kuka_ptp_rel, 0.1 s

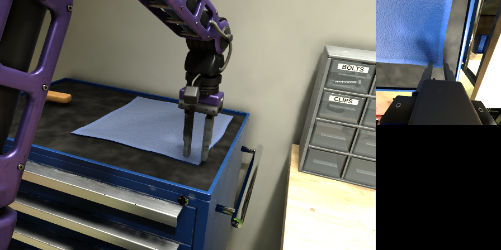R joints 11 18 -1 99 0 63 -9, 484 -95 987, 0 0 -100, -5 -100 0, 28. Torso joints 45. Camera -83 -247 1304, 88 27 -40, 33 -94 8

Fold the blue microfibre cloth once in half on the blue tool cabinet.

PTP_REL {A1 0.08, A2 0.04, A3 -0.03, A4 0.21, A5 0.01, A6 -0.24, A7 -0.12}
